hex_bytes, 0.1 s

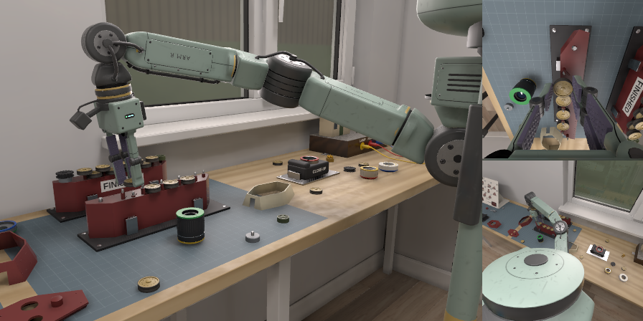R -213 211 744, 10 99 10, -68 0 73, 31. Base. Camera 1113, 0 24 97, 100 0 0

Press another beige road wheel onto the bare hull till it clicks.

80280B801800800800FFF800800800
